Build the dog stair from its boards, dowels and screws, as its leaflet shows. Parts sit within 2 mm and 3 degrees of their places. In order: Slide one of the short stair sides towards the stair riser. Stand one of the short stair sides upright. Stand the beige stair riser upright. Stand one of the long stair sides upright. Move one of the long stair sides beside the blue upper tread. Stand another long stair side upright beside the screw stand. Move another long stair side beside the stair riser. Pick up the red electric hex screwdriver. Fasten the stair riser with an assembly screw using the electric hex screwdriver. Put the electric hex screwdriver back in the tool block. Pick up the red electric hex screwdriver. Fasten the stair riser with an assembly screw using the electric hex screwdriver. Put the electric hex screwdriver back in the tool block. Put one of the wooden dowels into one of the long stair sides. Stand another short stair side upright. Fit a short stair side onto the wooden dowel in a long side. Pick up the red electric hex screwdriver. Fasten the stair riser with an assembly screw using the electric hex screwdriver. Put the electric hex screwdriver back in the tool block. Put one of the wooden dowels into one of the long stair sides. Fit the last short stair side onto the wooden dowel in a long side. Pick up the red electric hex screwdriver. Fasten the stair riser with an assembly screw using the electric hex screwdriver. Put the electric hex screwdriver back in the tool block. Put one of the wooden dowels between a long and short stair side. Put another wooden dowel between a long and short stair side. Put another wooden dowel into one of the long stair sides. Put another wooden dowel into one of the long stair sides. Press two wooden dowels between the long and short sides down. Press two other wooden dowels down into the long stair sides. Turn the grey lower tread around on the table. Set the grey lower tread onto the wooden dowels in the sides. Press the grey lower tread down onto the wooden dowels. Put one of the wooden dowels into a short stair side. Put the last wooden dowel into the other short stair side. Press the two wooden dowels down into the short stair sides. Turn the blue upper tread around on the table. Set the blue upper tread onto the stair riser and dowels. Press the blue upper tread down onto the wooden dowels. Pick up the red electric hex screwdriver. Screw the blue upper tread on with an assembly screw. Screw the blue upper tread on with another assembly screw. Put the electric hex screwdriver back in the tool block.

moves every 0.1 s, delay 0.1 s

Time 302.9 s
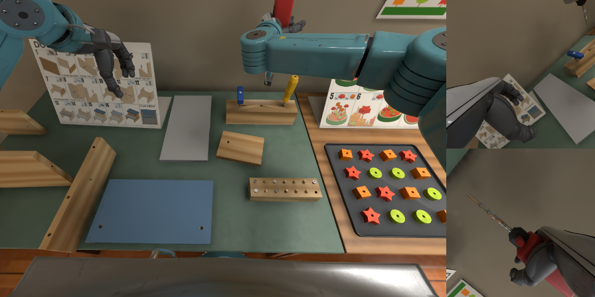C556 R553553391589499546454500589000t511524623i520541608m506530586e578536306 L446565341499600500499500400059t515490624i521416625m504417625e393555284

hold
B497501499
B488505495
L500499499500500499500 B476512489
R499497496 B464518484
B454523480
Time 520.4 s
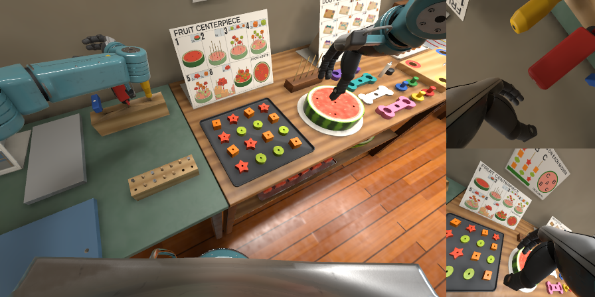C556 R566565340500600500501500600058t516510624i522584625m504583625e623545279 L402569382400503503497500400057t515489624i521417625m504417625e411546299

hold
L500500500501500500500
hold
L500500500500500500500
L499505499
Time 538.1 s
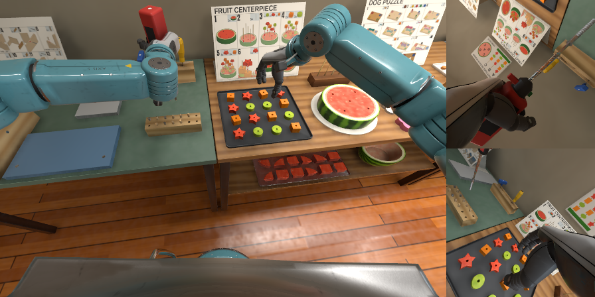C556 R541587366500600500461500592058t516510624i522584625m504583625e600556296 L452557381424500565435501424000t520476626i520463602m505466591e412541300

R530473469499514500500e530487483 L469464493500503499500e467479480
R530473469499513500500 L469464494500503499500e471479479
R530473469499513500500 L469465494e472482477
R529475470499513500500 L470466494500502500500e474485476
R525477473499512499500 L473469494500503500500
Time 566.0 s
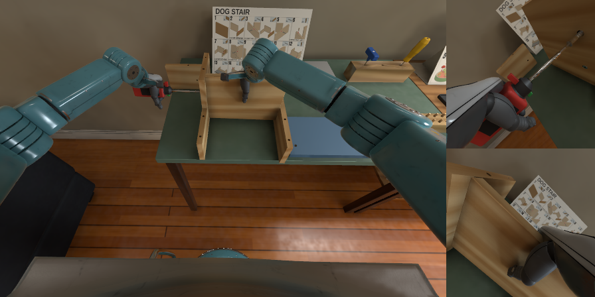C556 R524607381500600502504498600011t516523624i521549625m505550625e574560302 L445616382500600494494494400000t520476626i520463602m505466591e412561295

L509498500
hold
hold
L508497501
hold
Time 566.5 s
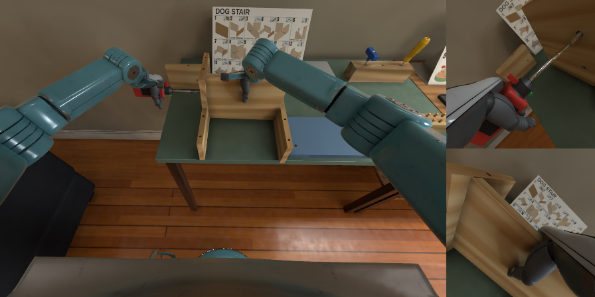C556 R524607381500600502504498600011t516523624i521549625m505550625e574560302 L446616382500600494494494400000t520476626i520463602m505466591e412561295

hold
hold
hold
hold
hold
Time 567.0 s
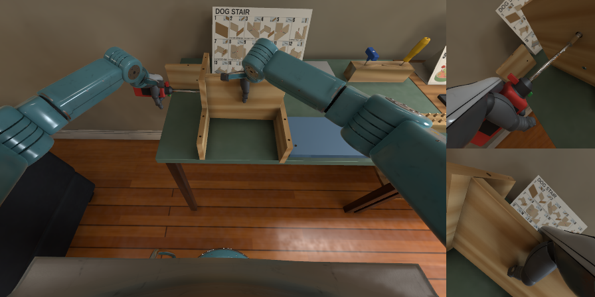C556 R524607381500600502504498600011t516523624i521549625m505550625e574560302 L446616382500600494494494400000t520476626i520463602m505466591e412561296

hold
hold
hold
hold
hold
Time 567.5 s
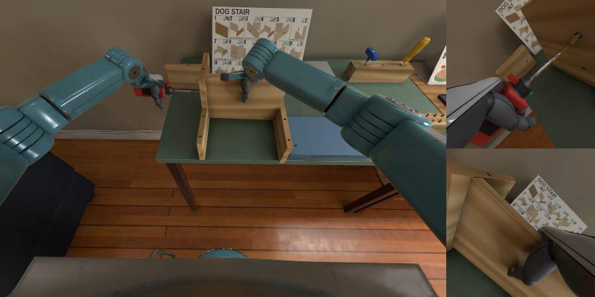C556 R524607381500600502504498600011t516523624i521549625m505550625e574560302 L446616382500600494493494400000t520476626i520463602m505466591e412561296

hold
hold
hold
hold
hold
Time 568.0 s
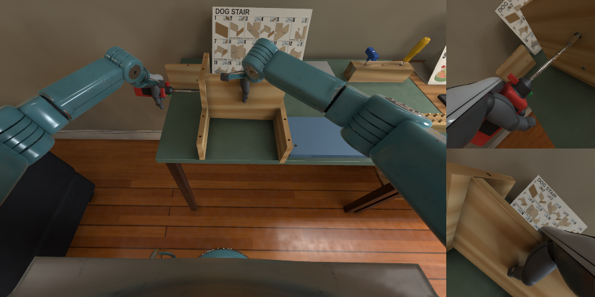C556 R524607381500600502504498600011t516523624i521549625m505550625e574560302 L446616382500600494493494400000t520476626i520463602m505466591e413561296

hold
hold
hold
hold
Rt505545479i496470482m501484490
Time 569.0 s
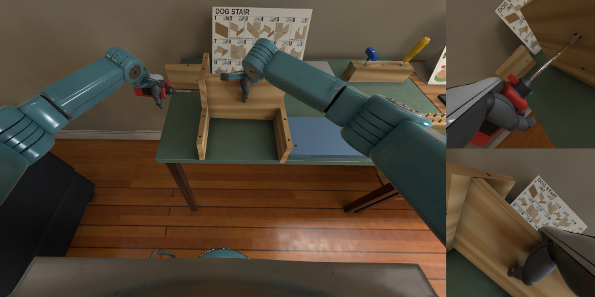C556 R524607381499600502504498600011t516523624i521549625m504550625e574560302 L446616382499600494493494400000t520476626i520463602m505466591e413561296

hold
hold
hold
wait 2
L507498500
L508498500
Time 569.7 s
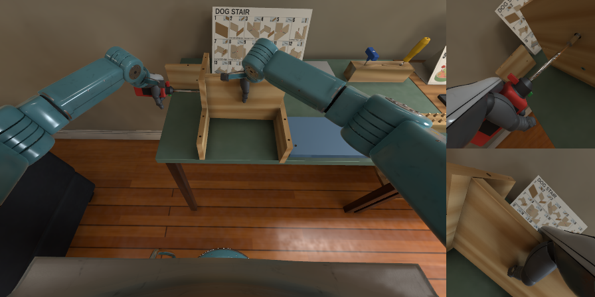C556 R524607381499600502504498600011t516523624i521549625m504550625e574560302 L446616382499600494494494400000t520476626i520463602m505466591e413561296

L510499500
L510498501
L511498501
hold
L511498500
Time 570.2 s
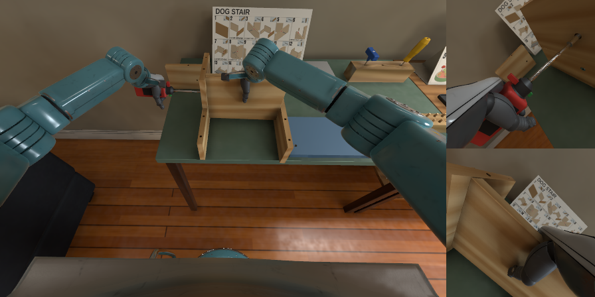C556 R524607381499600502504498600011t515523624i521549625m504550625e575560302 L447616382500600494494494400000t520476626i520463602m505466591e413561296

hold
L511497501
L511497501
hold
L511497500
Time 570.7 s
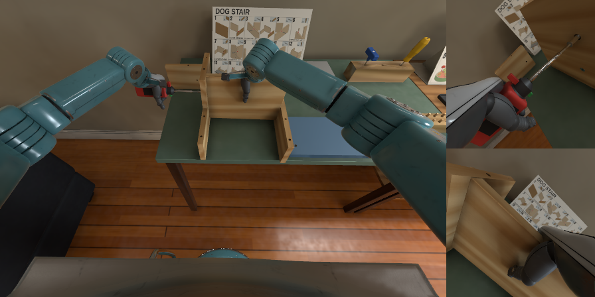C556 R524607381499600502504498600011t515523624i521549625m504550625e575560302 L447616382500600493494493400000t520476626i520463602m505466591e413561296

hold
L511498501
L511498501
L511497501
hold
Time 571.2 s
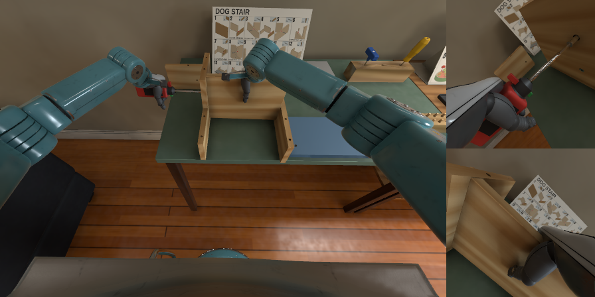C556 R524607381499600502504498600011t515523624i521549625m504550625e575560302 L448616382501600493494493400000t520476626i520463602m505466591e414562296

L511497501
hold
hold
L510497500
L510497500
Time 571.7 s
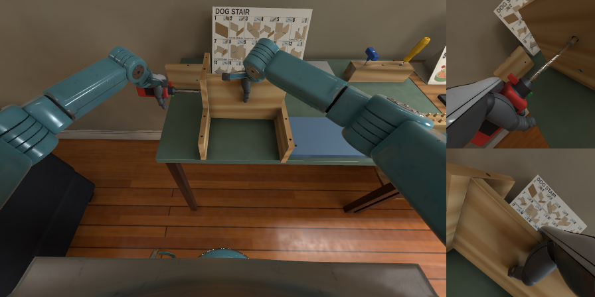C556 R524607381499600502504498600011t515523624i521549625m504550625e575560302 L449616382500600493494493400000t520476626i520463602m505466591e414561296

L510498501
Ri496470481m502483489 L510498501
hold
hold
hold
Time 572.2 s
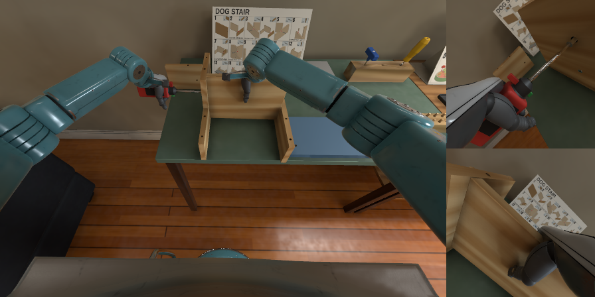C556 R525607381499600502504498600011t515523624i521549625m504550625e575560302 L449616382500600493494493400000t520476626i520463602m505466591e414562296

hold
L508497501
hold
hold
hold
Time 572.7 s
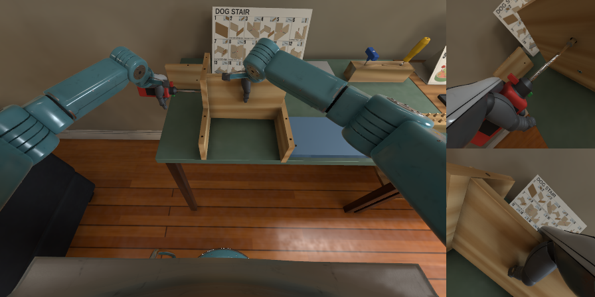C556 R525607381499600502504498600011t515523624i521549625m504550625e575560302 L450616382500600493494493400000t520476626i520463602m505466591e414562296

hold
L508498501
L509497501
L510497501
L511497501
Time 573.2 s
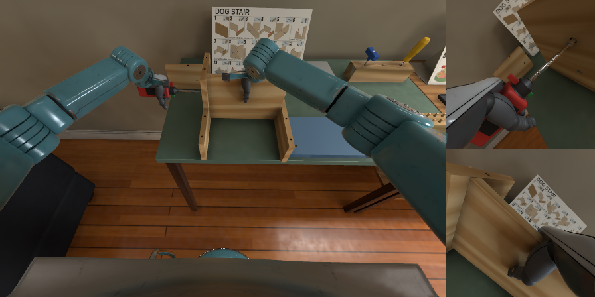C556 R525607381499600502504498600011t515523624i521549625m504550625e575560302 L450616382500600493494493400000t520476626i520463602m505466591e414562297

hold
L511498500
L511498500
hold
L512497501
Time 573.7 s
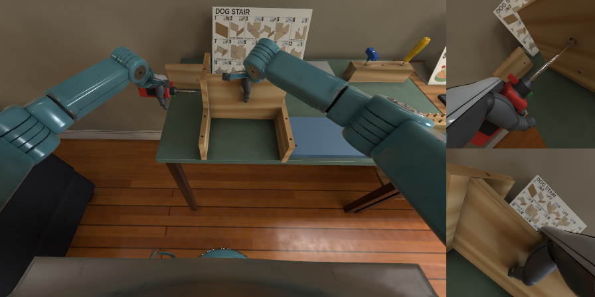C556 R525607381499600502504498600011t515523624i521549625m504550625e575560302 L450617382501600493494493400000t520476626i520463602m505466591e415562297

hold
hold
hold
hold
hold
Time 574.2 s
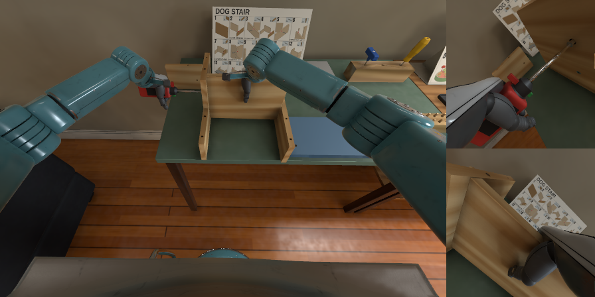C556 R525607381499600502504498600011t515523624i521549625m504550625e575560302 L450616382501600493494493400000t520476626i520463602m505466591e415562297

hold
L512497500
hold
L512497501
hold
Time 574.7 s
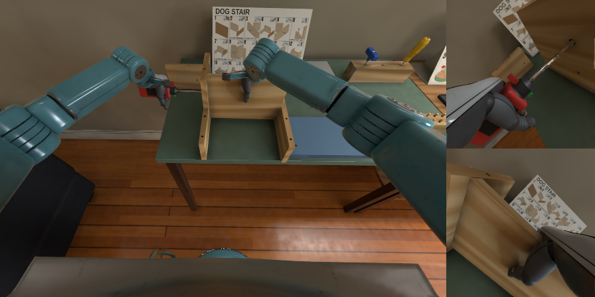C556 R525607381499600502504498600011t515523624i521549625m504550625e575560302 L451616382501600492494492400000t520476626i520463602m505466591e415562297

hold
hold
hold
hold
L512498500
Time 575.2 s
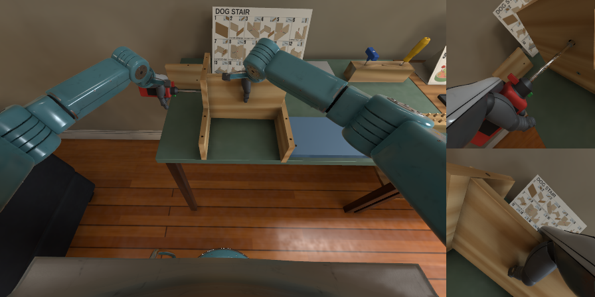C556 R525607381499600502504498600011t515523624i521549625m504550625e575560302 L451616382501600493494493400000t520476626i520463602m505466591e415562297

hold
L512497501
hold
hold
hold
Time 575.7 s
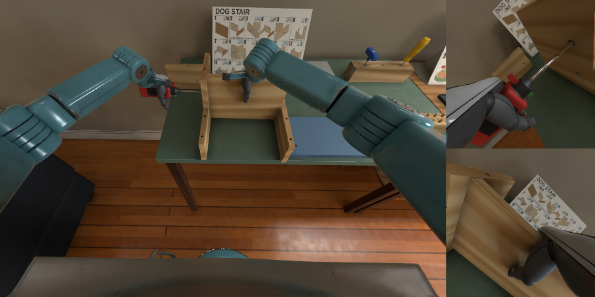C556 R525607381499600502504498600011t515523624i521549625m504550625e575560302 L451617382501600492494492400000t520476626i520463602m505466591e415562297

Rt507545479
hold
hold
L512497501
L513497501
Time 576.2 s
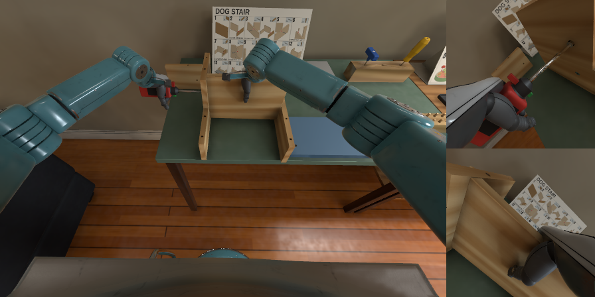C556 R525607381499600502504498600011t515523624i521549625m504550625e575560302 L451616382501600492494492400000t520476626i520463602m505466591e415562297

L514497500
L514497500
L515497501
L515497501
hold
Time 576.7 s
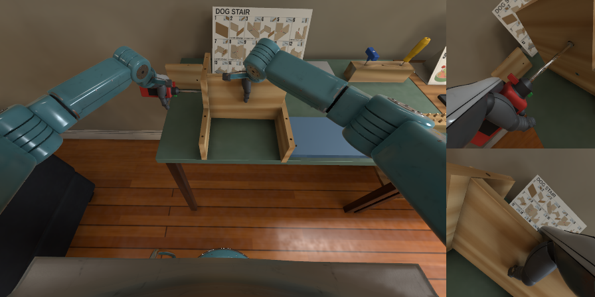C556 R525607381500600502504498600011t515523624i521549625m504550625e575560302 L452617382501600492494492400000t520476626i520463602m505466590e416562297

Rt505544479m501484491 L514497501
L514497501
L515497501
hold
L514497500
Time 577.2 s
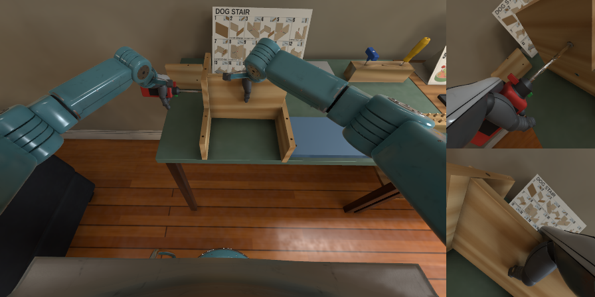C556 R525607381500600502505498600011t515524624i521549625m505550625e575560302 L452617382501600493494493400000t520476626i520463602m505466590e416562297

L514497500
L515497500
hold
hold
L515496501
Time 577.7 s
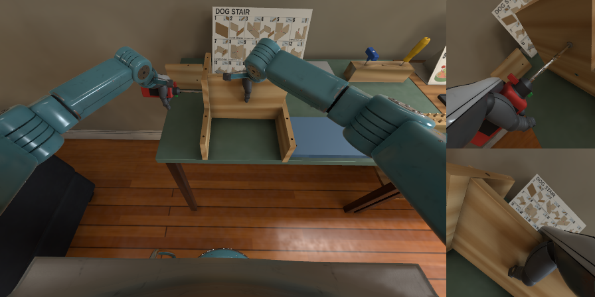C556 R526607381500600502505498600011t515524624i521549625m505550625e575560302 L453617382502600492494492400000t520476626i520463602m505466590e416562297

hold
L515497501
hold
hold
hold
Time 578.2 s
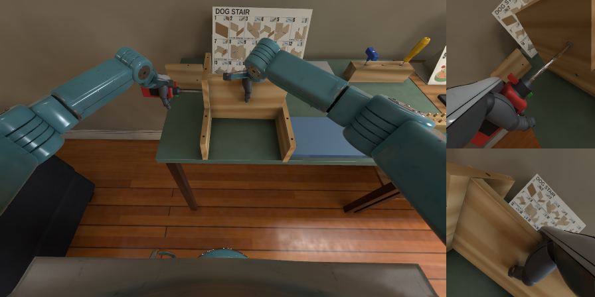C556 R526607381500600502505498600011t515524624i521549625m505550625e575560302 L453617382502600492494492400000t520476626i520463602m505466590e416562297

L515496500
hold
hold
hold
hold
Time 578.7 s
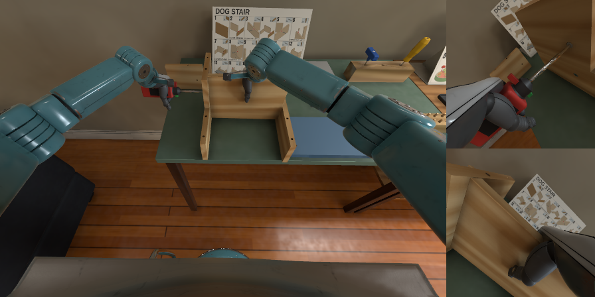C556 R526607381500600502505498600011t515524624i521549625m505550625e575560302 L453617381502600491495491401000t520476626i520462602m505467590e417562297

L513497502505503503500
L510497501504503503500
L508496501503503503500
L506497500503502503500
L504497500502502503500
L503498500502502502500
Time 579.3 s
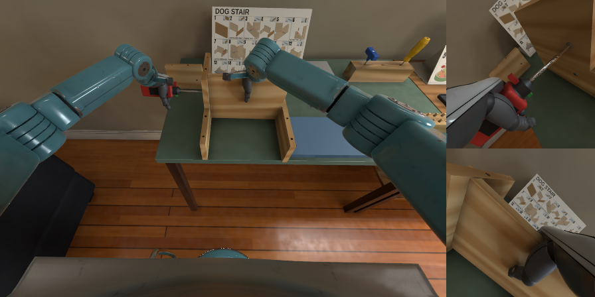C556 R525607381500600502505498600011t515524624i521549625m505550625e575560302 L452616381501599489494489401000t521476626i520462602m505467590e417561298

hold
L504499501
hold
hold
L498499501
L491498501
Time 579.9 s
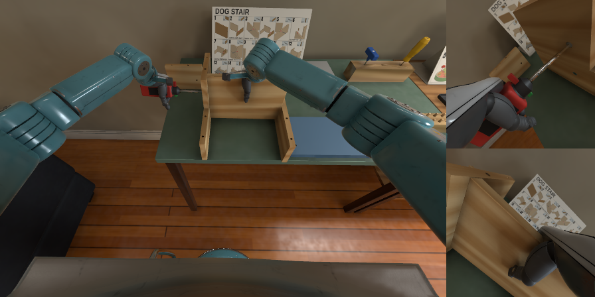C556 R525607381500600502505498600011t515524624i521549625m505550625e575560302 L452616381500599488493488401000t521476626i520462602m505467590e417561298

L484493502502501501500
L479486503503501501500
L478478503
L484474501
L488476501
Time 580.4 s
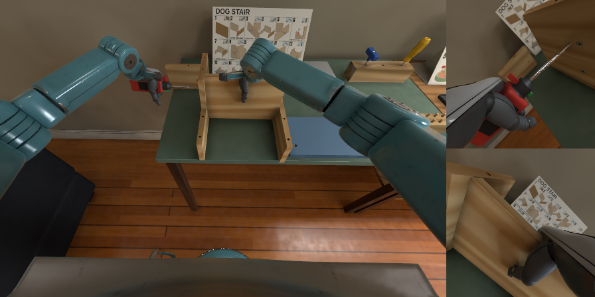C556 R523607381500600502504498600011t516524624i521549625m505550625e574560303 L444610382498600491492491401000t521476626i520462602m505466590e413559297

L490480501
L495488501
hold
L500499500499500500500
hold
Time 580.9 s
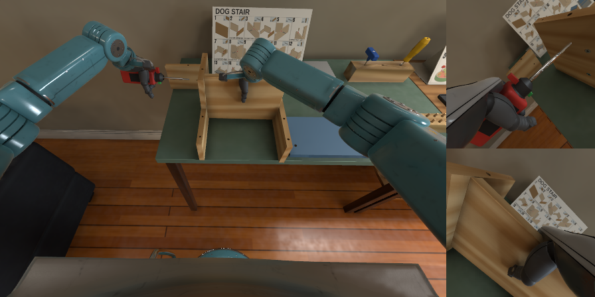C556 R523607381500600502504498600011t516524624i521549625m505550625e573560303 L441603382499600491492491401000t521476626i520462602m505466590e410556296

hold
R500500500500500500500
hold
hold
hold
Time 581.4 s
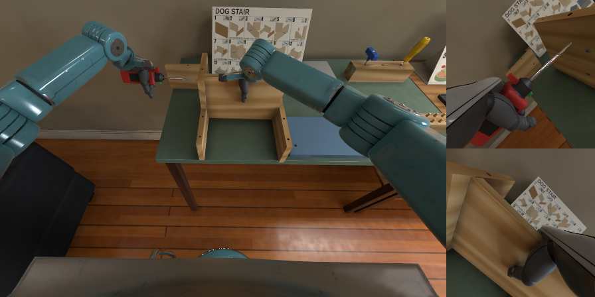C556 R523607381500600503504497600011t516523624i521549625m505550625e573560302 L441603382499600490492490401000t521476626i520462602m505466590e410556296

Rt502529490i497481490m500490494
Rt500505499i500497499m500498499
Rt500499500i500501500m500501500
Rt500499500i499501500m502501500
Rt500499500i499501500m501502500
Rt500498500i500502500m501502500
